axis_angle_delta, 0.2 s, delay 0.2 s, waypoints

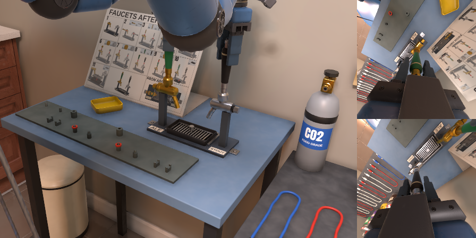R 641 -90 1095, 0 0 -100, 57 82 0, 38. L 642 80 1096, 0 0 -100, 88 48 0, 38. Base. Camera -143 -435 1360, 76 46 -46, 54 -84 4

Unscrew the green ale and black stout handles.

right position: 0.0 0.1 0.1; rotation: 0.00 0.00 -1.00 54.9
left position: 0.0 0.0 0.0; rotation: 0.00 0.00 -1.00 54.9
base: 0.0 0.0 0.0
